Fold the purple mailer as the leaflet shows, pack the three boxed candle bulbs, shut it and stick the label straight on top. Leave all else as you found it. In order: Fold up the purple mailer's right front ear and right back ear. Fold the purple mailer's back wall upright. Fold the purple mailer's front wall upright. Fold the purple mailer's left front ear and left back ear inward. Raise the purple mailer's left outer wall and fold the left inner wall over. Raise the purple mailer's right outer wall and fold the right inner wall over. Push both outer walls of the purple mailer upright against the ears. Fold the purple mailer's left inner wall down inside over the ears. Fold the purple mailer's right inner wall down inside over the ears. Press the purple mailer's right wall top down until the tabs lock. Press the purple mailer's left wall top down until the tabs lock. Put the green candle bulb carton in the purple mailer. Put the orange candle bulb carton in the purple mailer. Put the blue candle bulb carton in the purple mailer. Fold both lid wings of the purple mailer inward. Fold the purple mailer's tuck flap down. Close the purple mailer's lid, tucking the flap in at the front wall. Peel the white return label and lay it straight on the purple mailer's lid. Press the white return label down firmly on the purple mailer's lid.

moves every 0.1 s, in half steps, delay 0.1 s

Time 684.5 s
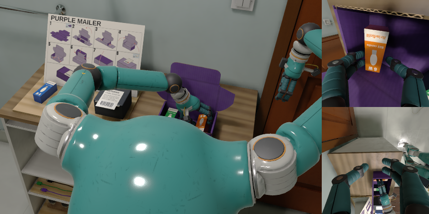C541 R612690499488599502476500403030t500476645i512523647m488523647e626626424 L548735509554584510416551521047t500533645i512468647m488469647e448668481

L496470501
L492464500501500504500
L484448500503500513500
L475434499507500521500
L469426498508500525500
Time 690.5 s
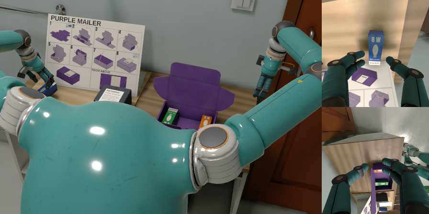C541 R594690502489599503468500405030t500476645i512523647m488523647e601626426 L388726552511597523410500544049t500533645i512468647m488468647e361642472

L501534502
L501530502
L499516502
L500506500
hold
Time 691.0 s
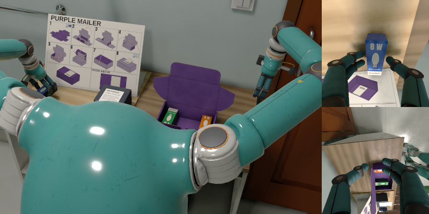C541 R594690502489599503468500405030t500476645i512523647m488523647e601626425 L389735553512597523410500544049t500534645i512468647m488468647e363647474

hold
hold
hold
L502500501
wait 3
Lt500495500i500505500m500505500
hold
Li500505500m500505500
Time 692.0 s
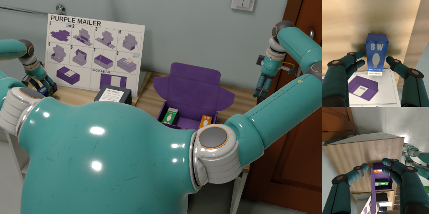C541 R594690502489599503468500405030t500476645i512523647m488523647e601626426 L389735552512597523410500544048t500533645i512468647m488468647e363647474

Lt500495500i500505500m500505500
Lt500495500i500505500m500505500
Li500505500m500505500
Lt500499500i500501500m500501500
Lt500496499i500502499m500503499
Lt500493498i500505499m500505499
Lt500491497i500507498m500506498
Lm500506498
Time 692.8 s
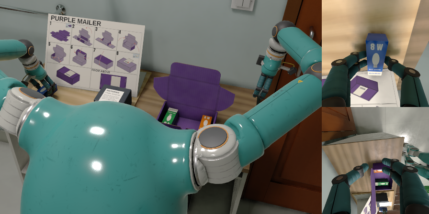C541 R594690502489599503468500405030t500476645i512523647m488523647e601626426 L389735552512597523410500544035t500527645i512475647m488475647e363647474

Lt500491498i500507498m500507498
hold
hold
L501490498
L499480496
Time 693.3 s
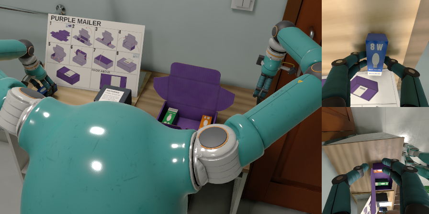C541 R594690502489599503468500405030t500476645i512523647m488523647e601626425 L389735552512597523410500544033t500526645i512476646m488476646e363647474

L499474496
L505474495
L537466487500498500500
L571458476500496500500e501470498
L588454468500494500500e502470499
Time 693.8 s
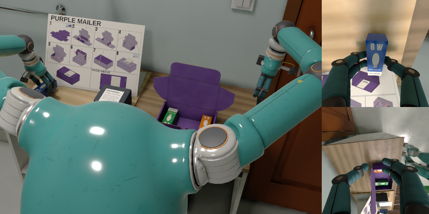C541 R594690502489599503468500405030t500476645i512523647m488523647e601626425 L392728551511597523410500544033t500526645i512476646m488476646e361643472

L590454467500494500500e506474502
L591456465501496498500
L592460461501496498500
L592462461500494500500
L592464461
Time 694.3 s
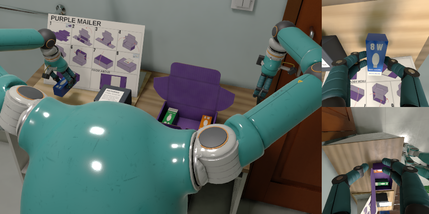C541 R594690502489599503468499405030t500476645i512523647m488523647e601626426 L416716541511596524408500540033t500526645i512476646m488476646e363637473

L592468459498496499500
L592472459499496498500e535494530
L594474460499496498500e540492534
L597478458500496500500e548496538
L596482460500496500500
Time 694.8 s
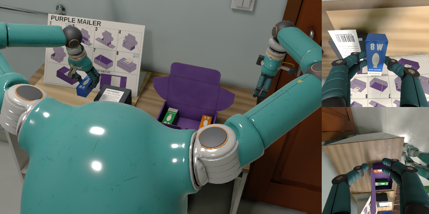C541 R594690502489599503468500405030t500476645i512523647m488523647e601626426 L441708530510596525407501536033t500526645i512476646m488476646e371635480

L597484462
L599492463498498499500
L601494464498496499500
L601498465e587504538
L600502467500498500500e592502534
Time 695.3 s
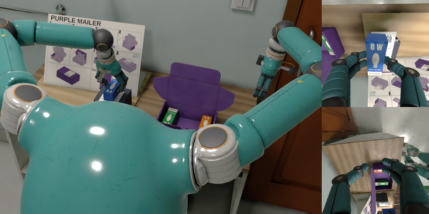C541 R594690502489599503468500405030t500476645i512523647m488523647e601626426 L467704520509597524406500533033t500526645i512476646m488476646e389637492

L601506472
L601508474500498500500
L601512474
L602516476
L603518481
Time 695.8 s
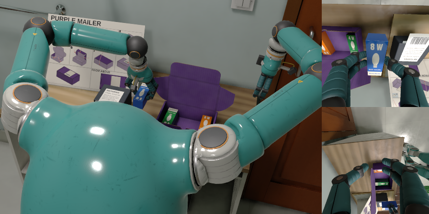C541 R594690502489599503468500405030t500476645i512523647m488523647e601626426 L494706512508597524405500531033t500526645i512476646m488476646e415639499

L602522483500498500500e604514493
L601526486
L601526488
L598532492501498498500
L592536496
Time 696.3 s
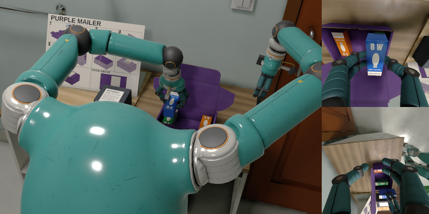C541 R594690502489599503468500405030t500476645i512523647m488523647e601626426 L521712508507597524405500530033t500526645i512476646m488475646e443645496

L558550501
L521560506
L502566509
L498562508e508530492
L500550506
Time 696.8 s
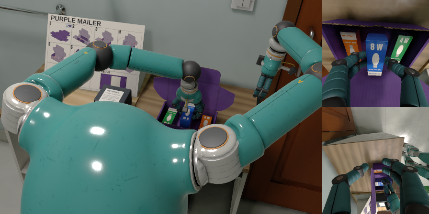C541 R594690502489599503468500405030t500476645i512523647m488523647e601626426 L534726508508597524404500529033t500526645i512476646m488475646e457654491

L501536504
L499532502
L499524502
L499512504
hold
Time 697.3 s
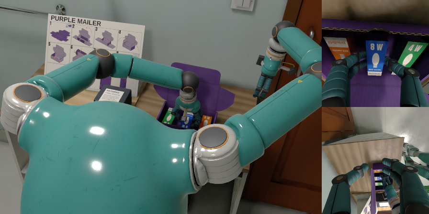C541 R594690502489599503468500405030t500476645i512523647m488523647e601626426 L535736509508597524404501529033t500526645i512476646m488475646e458660489

hold
Lt500493498i500505499m500505499
Lt500498500i500502500m500502500
Lt500501500i500499500m500499500
Lt500502500i500498500m500498500
Lt500503500i500497500m500496500
Li500497500
Lt500502500
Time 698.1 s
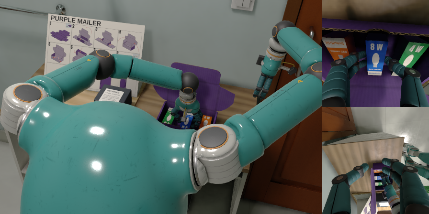C541 R594690502489599503468500405030t500476645i512523647m488523647e601625426 L535737510508597524404501529038t500528646i512473647m488473647e458660489

hold
Li500499500
L500498500
L500494500
L500484500
L501472498
L501452496
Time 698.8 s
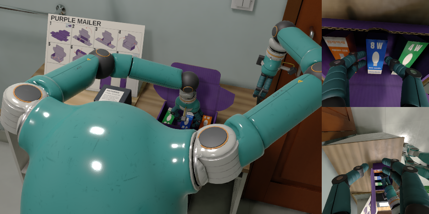C541 R594690502489599503468500405030t500476645i512523647m488523647e601625426 L535735510508597524404501529042t500530646i512471647m488471647e458659490

L500434494
L497416489
L493406488499502502500e489440511
L487408494499514502500e478440513
L476418504498528501500
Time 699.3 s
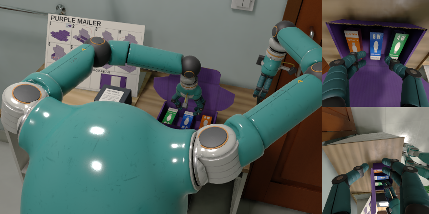C541 R594690502489599503468500405030t500476645i512523647m488523647e601626425 L534716507508597525405500530042t500530646i512471647m488471647e455648492

L466432511497534503500
L461446514497536503500
L461452514498536501500
L460456516499536502500
L462464519499536504500
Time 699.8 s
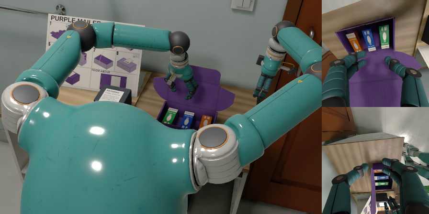C541 R594690502489599503468500405030t500476645i512523647m488523647e601626426 L525699510513597520417499556042t500530646i512471647m488471647e443639496

L464468519499536504500
L468472520498536501500
R498500501 L469476523498536501500
R487500509 L471480523499536504500
R477498516 L473482524499536504500e477490500
